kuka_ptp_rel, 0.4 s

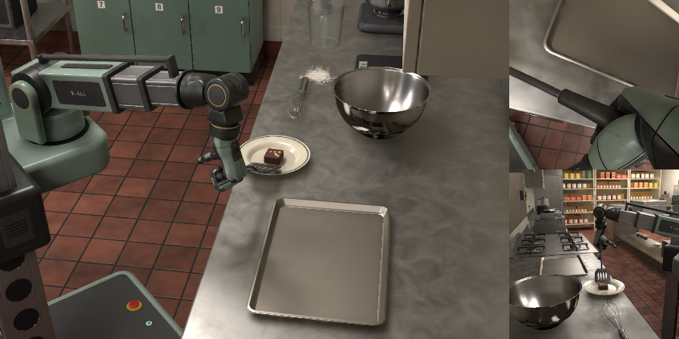R joints 67 102 73 69 -11 -101 -6, 215 -471 109, -40 47 -78, 26 -76 -59, 35, tips 46 -14 120, 19 32 90, 7 40 66, -10 38 57. Torso joints 614. Camera -498 -1685 1073, 47 69 -55, 82 -58 -2

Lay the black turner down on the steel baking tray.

PTP_REL {A1 5.10, A2 1.43, A3 18.5, A4 18.6, A5 3.83, A6 -2.03, A7 -4.09}
GRIP(35.8)
